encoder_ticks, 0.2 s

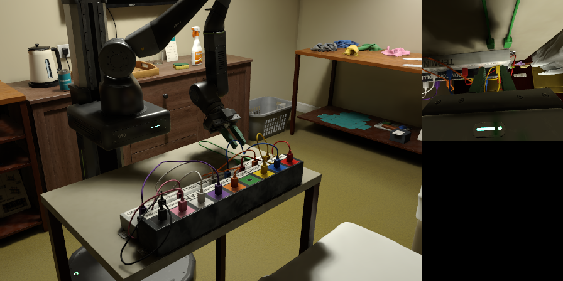R joints -58 63 114 62 -53 -4, 415 214 71, 82 -2 -57, 2 100 0, 28. Torso joints 544. Base. Camera 1253 -632 566, -70 61 -38, 66 75 0
1387,2761,3341,2750,1441,2003,28,544,0,0,2048

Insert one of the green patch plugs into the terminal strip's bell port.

1382,2806,3325,2740,1428,2033,28,544,0,0,2048
